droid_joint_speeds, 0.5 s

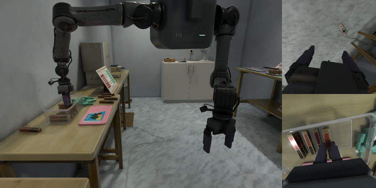R joints -16 91 -125 82 52 6 20, -196 -667 68, 0 0 -100, -97 24 0, 18. L joints 8 -6 -38 86 -1 -96 40, 390 -37 14, 0 0 -100, 0 -100 0, 94. Torso joints 441. Base. Camera 836 -485 408, -92 27 -29, 28 96 -1

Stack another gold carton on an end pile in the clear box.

[0.00, -0.02, 0.00, -0.02, -0.01, 0.00, 0.01, 0.65, 0.00, 0.00, 0.00, 0.00, 0.00, 0.00, 0.00, 0.00, 0.000, 0.000, 0.000, 0.000]
